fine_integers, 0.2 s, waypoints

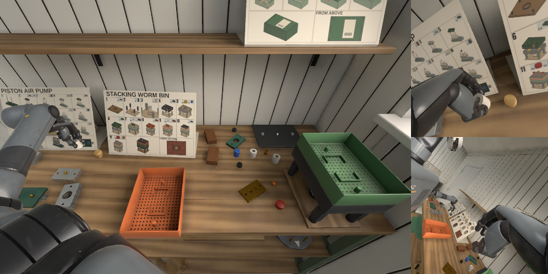R 361 -204 440, 10 57 -82, 14 81 58, 24, tips 16 26 124, 25 67 124, 6 67 125, -13 40 66. L 304 809 98, 2 -17 -99, -69 -72 11, 21, tips 17 -26 123, 25 -62 124, 6 -64 124, -14 -42 57. Base. Head 30 42. Camera 123 42 613, 64 37 -67, 50 -87 0
36071,-20448,44025,2578,29299,9280,2410,1643,2646,12370,2537,6731,12432,560,6680,12461,-1312,4032,6632,30395,80855,9842,27788,-11079,1241,2080,1665,-2576,12331,2487,-6195,12423,560,-6416,12447,-1352,-4242,5655,0,0,0,5223,7326

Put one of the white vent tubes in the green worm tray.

36032,-20489,44024,2579,29293,9289,2399,1655,2578,12372,2535,6802,12433,560,6646,12472,-1316,4032,6642,34012,75983,10981,26014,-14186,2101,620,1979,-5488,11290,2390,-4878,11940,560,-4870,11755,-1328,-4164,5699,-2,2,-2,5216,7328
